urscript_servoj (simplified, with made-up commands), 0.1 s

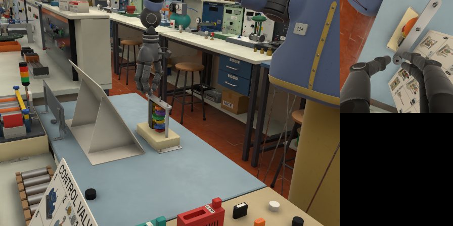R joints 117 48 -121 119 -73 10 129, 663 -292 188, -1 0 -100, 88 47 -1, 27, tips 0 -25 176, 15 23 178, -15 24 178. Torso joints 698. Base. Camera 1208 800 567, -47 -80 -37, -87 49 3
servoj([2.0414, 0.8401, -2.1117, 2.0775, -1.2739, 0.1817, 2.2558])
rq_move(210)
set_thumb([0.000, -0.025, 0.176])
set_index([0.015, 0.023, 0.178])
set_middle([-0.015, 0.024, 0.178])
set_torso([0.698])
set_base([0.000, 0.000, 0.0000])

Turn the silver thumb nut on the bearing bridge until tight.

servoj([2.0594, 0.8334, -2.1384, 2.0763, -1.2561, 0.1874, 1.8387])
rq_move(207)
set_index([0.015, 0.024, 0.178])
set_middle([-0.015, 0.025, 0.178])
set_base([0.000, 0.000, -0.0002])
